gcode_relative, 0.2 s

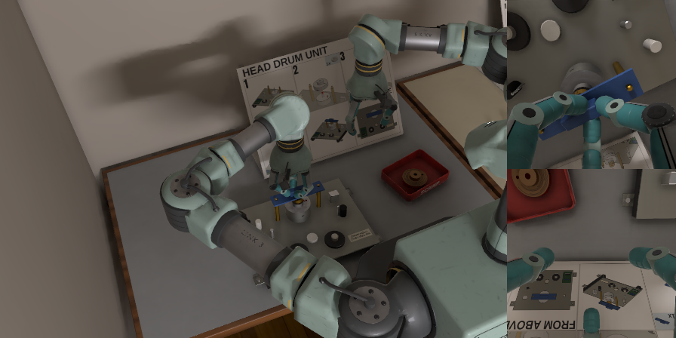R 573 -98 174, 0 0 -100, 54 84 0, 80, tips 0 -48 146, 42 24 146, -42 24 147. L 486 139 119, 0 0 -100, 5 100 0, 10, tips 0 13 145, 12 -6 144, -12 -6 144. Base. Camera -284 462 1066, 66 -20 -72, -38 -92 -9

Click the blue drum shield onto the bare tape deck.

T1 G91 G1 X0.0 Y0.0 Z0.0 A0.0 B0.0 C0.0 S79.9
T2 G91 G1 X-0.2 Y0.3 Z2.6 A0.0 B0.0 C0.0 S18.4
